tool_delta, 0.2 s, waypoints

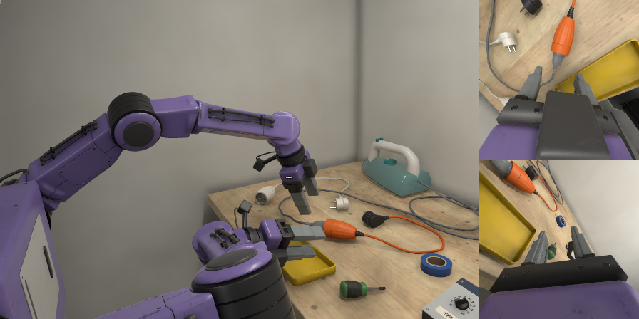R 115 425 716, 92 23 32, 32 -90 -29, 46. L 139 419 910, 29 94 15, -43 27 -86, 65. Camera 529, -3 31 95, 100 9 0

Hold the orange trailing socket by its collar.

R502498500499502488500 L529496548505503511500
